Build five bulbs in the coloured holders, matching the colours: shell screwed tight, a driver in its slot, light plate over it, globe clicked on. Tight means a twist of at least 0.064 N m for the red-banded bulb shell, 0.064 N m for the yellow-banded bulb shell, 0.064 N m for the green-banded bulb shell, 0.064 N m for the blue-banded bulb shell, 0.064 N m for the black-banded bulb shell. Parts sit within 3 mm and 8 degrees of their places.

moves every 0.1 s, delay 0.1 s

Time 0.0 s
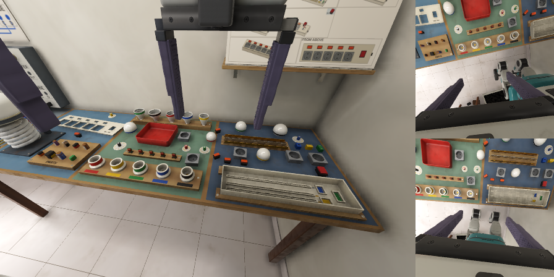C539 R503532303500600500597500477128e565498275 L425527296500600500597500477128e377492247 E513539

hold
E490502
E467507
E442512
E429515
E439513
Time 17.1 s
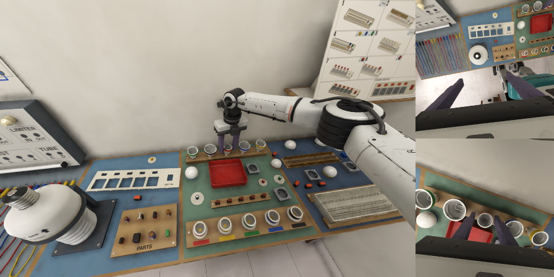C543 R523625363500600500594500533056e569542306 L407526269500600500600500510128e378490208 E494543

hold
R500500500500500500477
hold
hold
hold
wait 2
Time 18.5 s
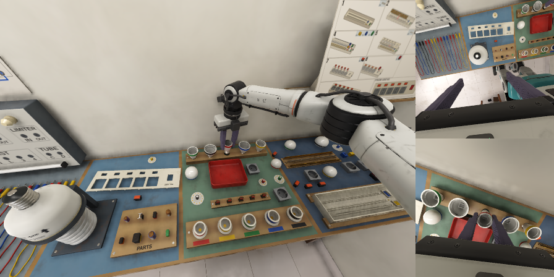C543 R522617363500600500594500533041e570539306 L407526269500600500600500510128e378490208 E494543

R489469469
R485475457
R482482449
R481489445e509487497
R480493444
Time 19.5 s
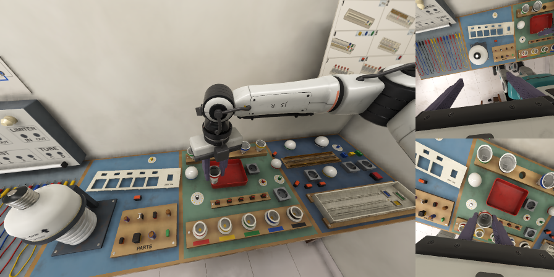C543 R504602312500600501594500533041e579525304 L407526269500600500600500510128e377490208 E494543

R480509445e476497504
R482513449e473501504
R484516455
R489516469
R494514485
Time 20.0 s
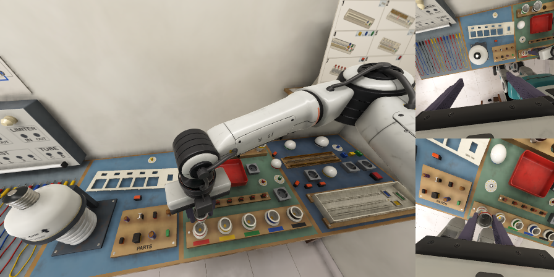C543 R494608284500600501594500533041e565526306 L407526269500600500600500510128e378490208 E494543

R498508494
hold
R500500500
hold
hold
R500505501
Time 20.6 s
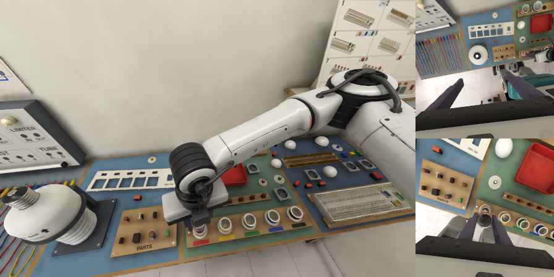C543 R493611282500600500594500533041e562528307 L407526269500600500600500510128e377490208 E494543

R501510502
R501512501
R500511500
R500510500
R500508500
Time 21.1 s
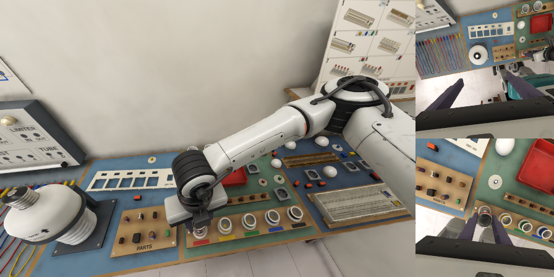C543 R493617282500600500594500533041e562532307 L407526269500600500600500510128e378490208 E494543

R500505500
R500503501500504499500
R500503501500522499500
R500503501500542499500
R500503501500550499500
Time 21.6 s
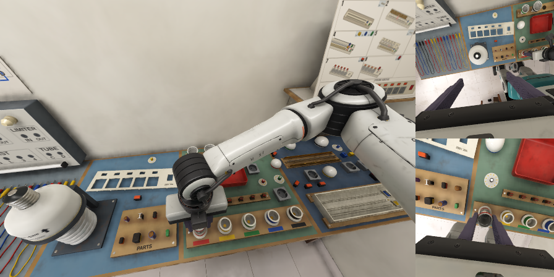C543 R493618282500600500600500501041e562533307 L407526269500600500600500510128e377490208 E494543

R500503501500552499500
R500503500500552499500e500502501
R500503500500552500500
R501503500500553500500
R501503500500553500500
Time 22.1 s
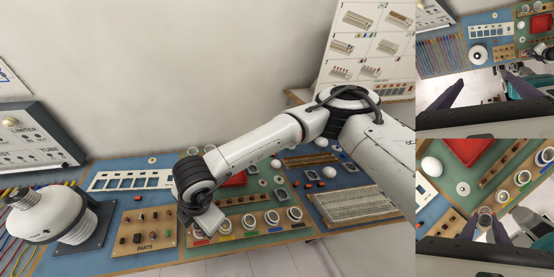C543 R493619283500600501563501423041e562535307 L407527269500600500600500510128e377491208 E494543

R501503500499552500500
R501503500499552500500e501504500
R501503500500552500500
R501503500500552500500
R501503500499553500500
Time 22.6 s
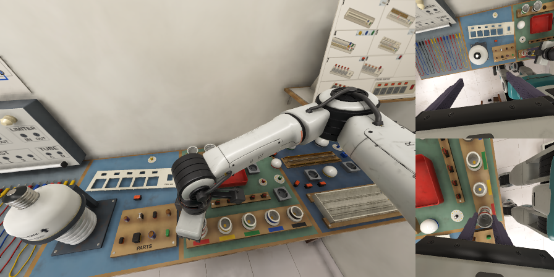C543 R493618283500600501461501408041e563537307 L407525269500600500600500510128e378490208 E494543

R501503499500553500500
R501503499500552500500
R501503499499552500500
R500503499499552500500
R500503499500552500500e501504500
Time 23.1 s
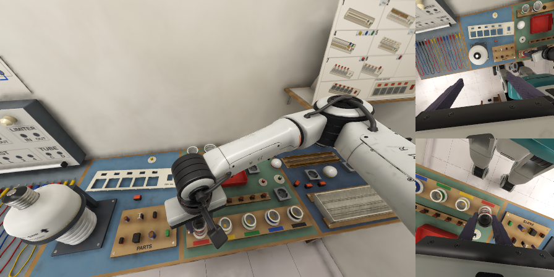C543 R493618283501600500401501483041e563541307 L407526269500600500600500510128e378490208 E494543

R500503499500553501500
R500503499500553501500
R500503499500552501500
R500503499500548501500
R499503499500530501500
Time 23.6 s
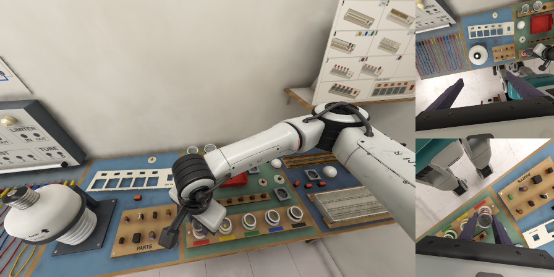C543 R493619283501600500430500572041e564544306 L407526269500600500600500510128e377490208 E494543

R499503499500511501500
hold
hold
R499503499500500500514
hold
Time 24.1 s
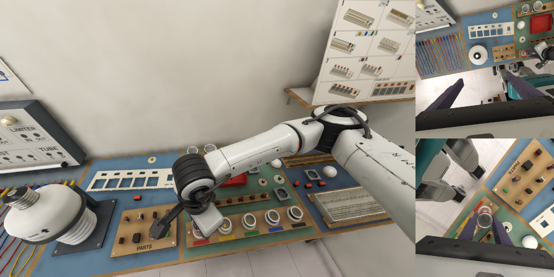C543 R493619283501600500438501578041e564545306 L407526269500600500600500510128e377490208 E494543

hold
hold
hold
hold
R500500500500497501500
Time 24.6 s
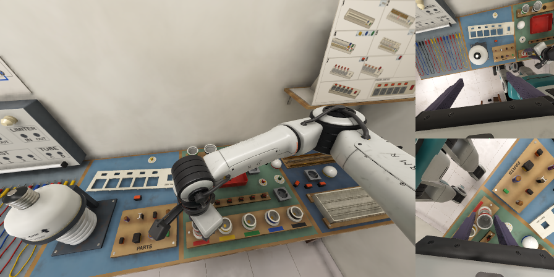C543 R493619282501600500438500578055e564545306 L407526269500600500600500510128e378490208 E494543

R500500500500479501500
R500500501500460500500
R500500501500451500500e498490501
R500499500500450500500
R500499499500450500500
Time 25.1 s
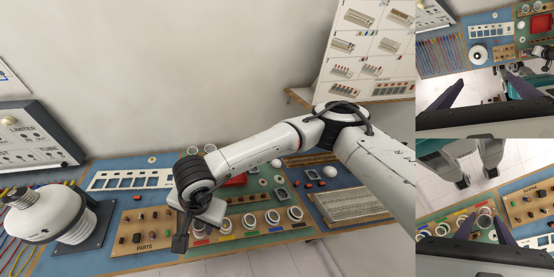C543 R493619283500600500404500528055e564543307 L407526269500600500600500510128e378490208 E494543

R500500500500450500500
R500500500500450500500
R500500500500450500500
R500500500500450500500
R500499500500450500500
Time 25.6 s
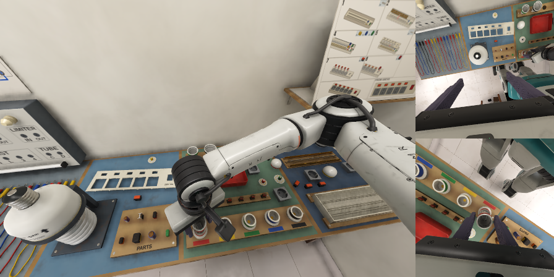C543 R493619282500600500422500437055e563540307 L407526269500600500600500510128e378490208 E494543

R500499500500450500500e498493500
R500500500500450500500
R500500500499450500500
R500500500499450500500
R500500501500450500500
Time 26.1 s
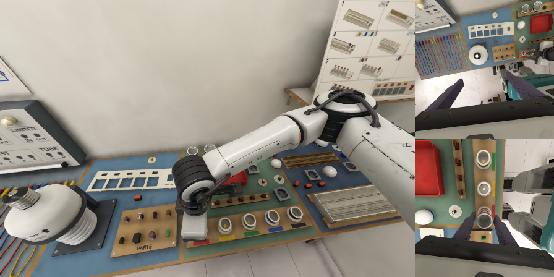C543 R493619282500600500507500400055e562537307 L407526269500600500600500510128e377490208 E494543

R500500500500450500500
R500500500500450500500
R500500500500450500500e499493500
R500500500500450500500
R500499500500450500500
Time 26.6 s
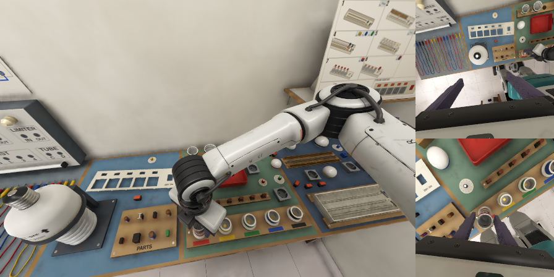C543 R493619283500600500591500458055e562534307 L407526269500600500600500510128e378490208 E494543

R500500500500450500500
R500500500500450500500
R500500500500450499500
R500500500500450499500
R500500500500450500500
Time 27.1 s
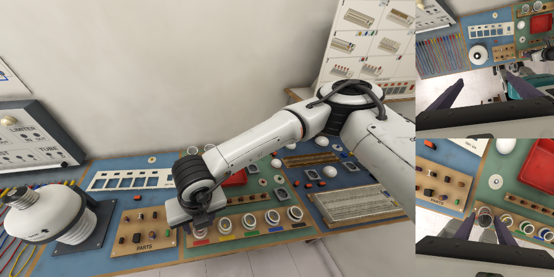C543 R493619282500600500591499542055e561533307 L407526269500600500600500510128e378490208 E494543

R500499500500450500500
R501499500500450500500e500495500
R500500500500454500500
R500500500500472500500
hold
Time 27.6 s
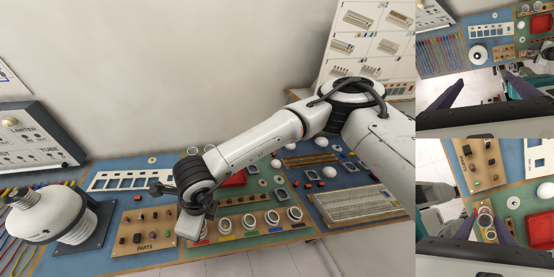C543 R493619282500600500524500597055e561532307 L407527269500600500600500510128e377490208 E494543

R500500500500499500500
R500500500500500500485
hold
hold
hold
hold
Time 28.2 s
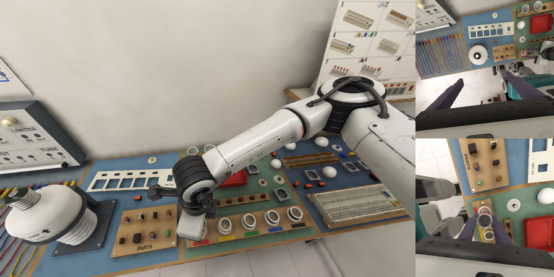C543 R493619282500600500521500598041e561531307 L407526269500600500600500510128e377490208 E494543

R500500500500500500497
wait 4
R500501500500521500500
R500501500500543500500
R500501500500550500500e500501500
R500501500500550500500
R500501500500550500500
